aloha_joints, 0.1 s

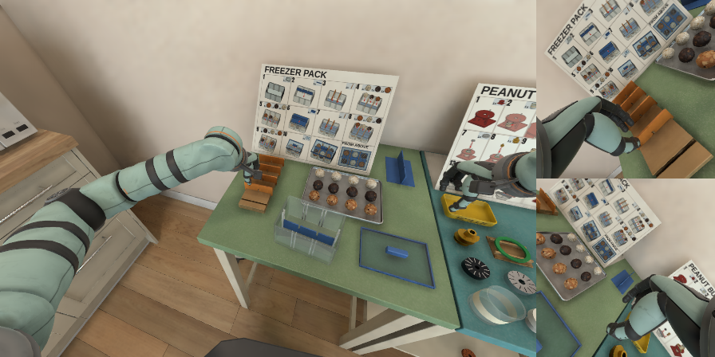R joints 101 94 -93 127 -130 66 -133, 479 -291 157, 0 0 -100, 100 0 0, 25, tips 13 13 105, 13 65 105, 5 37 62. L joints 58 50 -45 109 71 -97 84, 546 153 67, 0 0 -100, -99 12 0, 18, tips 12 -24 105, 20 -55 105, 5 -54 105. Torso joints 234. Base. Camera 149 15 499, 67 15 -72, 19 -98 -3
[1.018, 0.872, -0.788, 1.904, 1.244, -1.689, 1.460, 0.22, 0.012, -0.024, 0.105, 0.020, -0.055, 0.105, 0.005, -0.054, 0.105, 1.771, 1.641, -1.629, 2.212, -2.276, 1.152, -2.320, 0.31, 0.013, 0.013, 0.105, 0.013, 0.065, 0.105, 0.005, 0.037, 0.062, 0.234, 0.000, 0.000, 0.000]

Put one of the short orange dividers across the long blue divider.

[1.012, 0.870, -0.790, 1.903, 1.233, -1.683, 1.457, 0.20, 0.012, -0.027, 0.105, 0.020, -0.053, 0.105, 0.005, -0.053, 0.105, 1.771, 1.641, -1.629, 2.212, -2.276, 1.152, -2.320, 0.31, 0.013, 0.013, 0.105, 0.013, 0.066, 0.105, 0.005, 0.037, 0.062, 0.234, 0.000, 0.000, 0.000]
